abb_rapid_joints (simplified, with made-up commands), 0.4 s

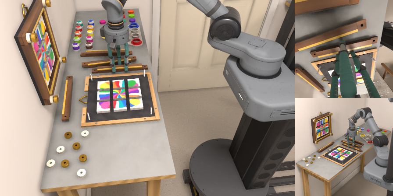R joints 47 -27 44 90 -14 53 25, 557 -258 27, 0 1 -100, -87 -50 0, 48. Torso joints 700. Camera 544 667 700, -9 -72 -69, -99 12 0
MoveAbsJ [47.3,-27.0,43.9,90.3,-13.6,53.4,25.2], v10, fine, tool0;
g_MoveTo 48.3;
Set_torso [699.7];

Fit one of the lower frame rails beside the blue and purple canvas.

MoveAbsJ [47.3,-27.0,44.1,90.3,-13.6,53.3,25.2], v10, fine, tool0;
g_MoveTo 29.3;
